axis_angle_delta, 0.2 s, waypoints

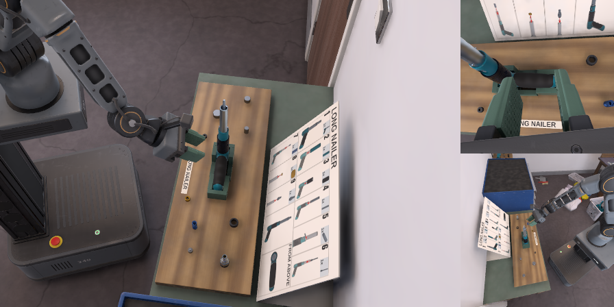R 451 -347 218, 77 -19 -61, -24 -97 -1, 36. Camera 356 -950 1132, 16 52 -84, 97 -26 2

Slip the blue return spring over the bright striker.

position: -1.4 -3.4 -3.7; rotation: 0.03 -0.02 -1.00 2.1
